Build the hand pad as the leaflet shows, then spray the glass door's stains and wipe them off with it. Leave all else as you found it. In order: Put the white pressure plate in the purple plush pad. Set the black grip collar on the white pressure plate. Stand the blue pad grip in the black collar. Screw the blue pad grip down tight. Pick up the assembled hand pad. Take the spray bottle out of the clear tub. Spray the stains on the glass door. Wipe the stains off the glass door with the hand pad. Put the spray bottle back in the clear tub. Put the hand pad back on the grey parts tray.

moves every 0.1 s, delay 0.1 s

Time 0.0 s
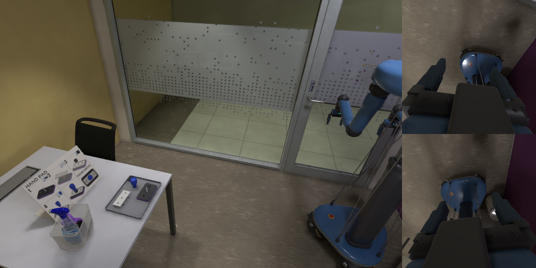C534 R863763634500600500598500481094e872730558 L780763674500600500598500482094e769728599

hold
B500501501
B500504503
B500509505
B499514508
B499518511
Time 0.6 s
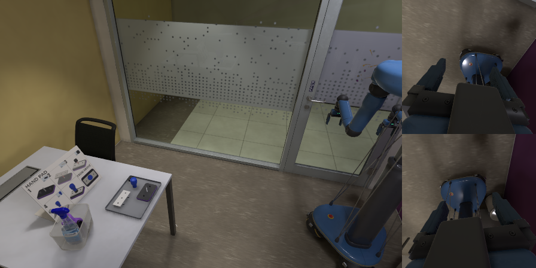C534 R861763634500600500598500482094e870730559 L778763674500600500598500483094e767728598

B499522514
B499527516
B499531518
B498534521
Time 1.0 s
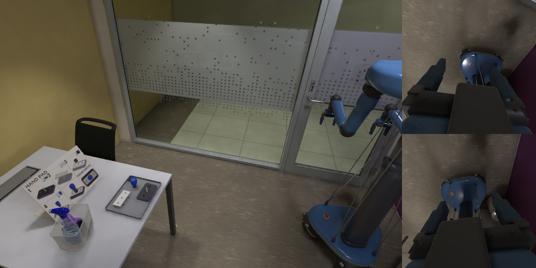C534 R845763638500600500599500487094e856730564 L760763674500600500599500487094e751728597

L499500500 B498537523
B498540525
B498544527
B497547529
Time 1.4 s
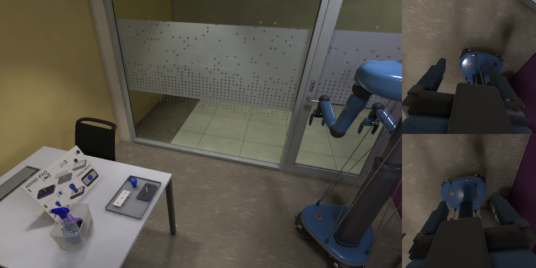C534 R821763642500600500600500494094e837730569 L734763671500600500600500495094e730728594

B497550531
B497552532
B496554534
B496555535
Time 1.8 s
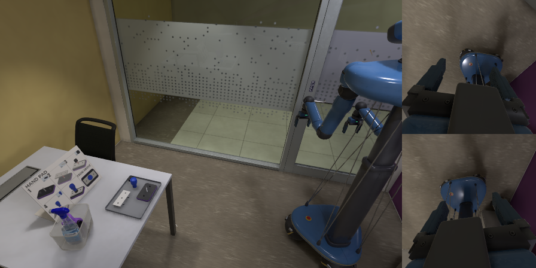C534 R790763645500600500600500504094e812730573 L700763666500600500600500504094e703728588

B496557535
B496559536
B496560537
B496560537
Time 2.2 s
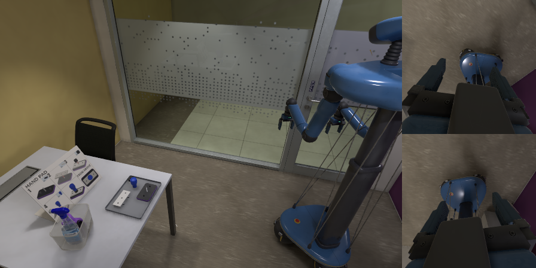C534 R759763644500600500599500514094e791730575 L667763656500600500599500514094e681728581

B496560537
B496560537
B496560537
B496559537
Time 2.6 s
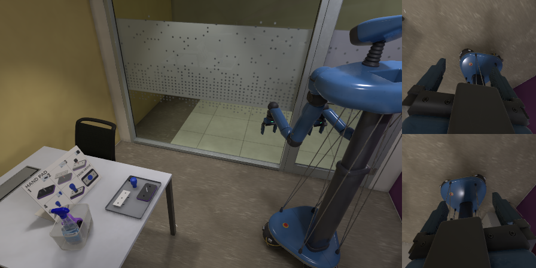C534 R721763639500600500597500525094e761730575 L629763641500600500597500525094e651728568

B497558536
B497556535
B497555534
B496553533
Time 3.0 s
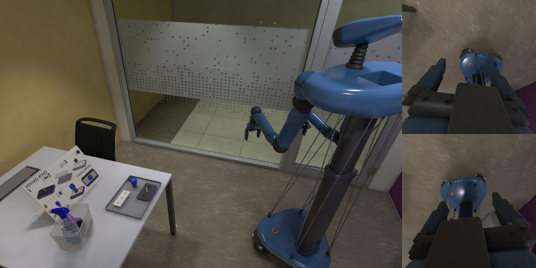C534 R681763630500600500593500537094e726730570 L590763620500600500593500537094e618728548

B497550531
B497548529
B498545528
B498542526
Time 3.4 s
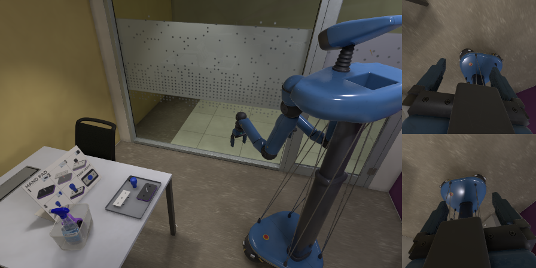C534 R652763619500600500589500545094e703730564 L562763600500600500589500546094e598728532

B498539524
B498536522
B498531520
B499527517
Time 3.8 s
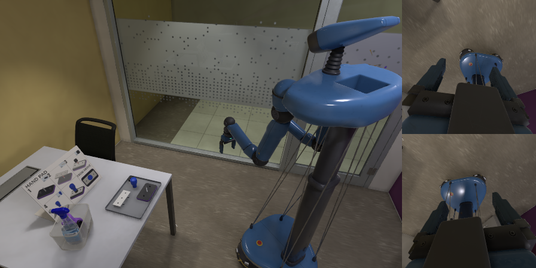C534 R631763609500600500586500552094e687730558 L542763584500600500585500552094e583728519

B499524515
B499520512
B499515509
B500511507
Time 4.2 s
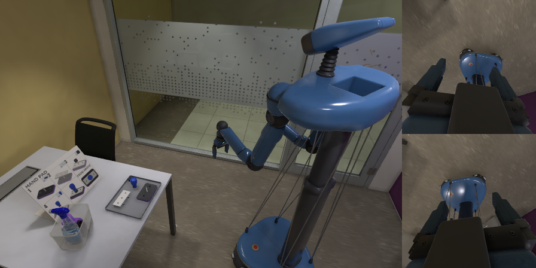C534 R619763602500600500583500555094e678730554 L531763573500600500583500556094e576728511

B500507504
B500503502
B502502502
B504504504
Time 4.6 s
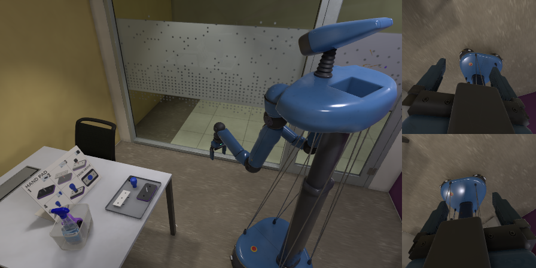C534 R615763600500600500583500556094e675730554 L528763570500600500582500557094e574728509

B507507506
B510511509
B514514512
B516517514
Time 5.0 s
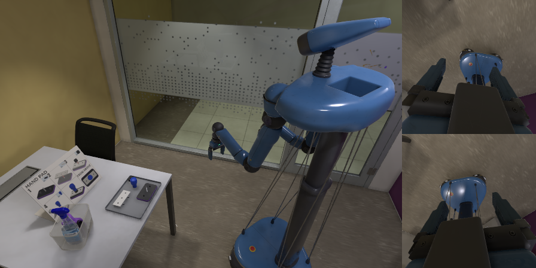C534 R611763601499600500582500558094e671730555 L524762569499600500581500558094e570728509

B518520516
B520523519
B523525521
B525527523
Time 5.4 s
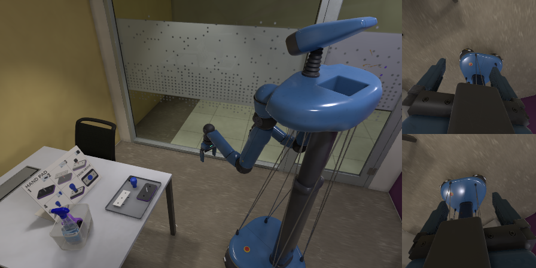C534 R591763600500600500578500563094e652730559 L507763564500600500578500563094e555728506

B527529525
B529532527
B531534529
B533536530
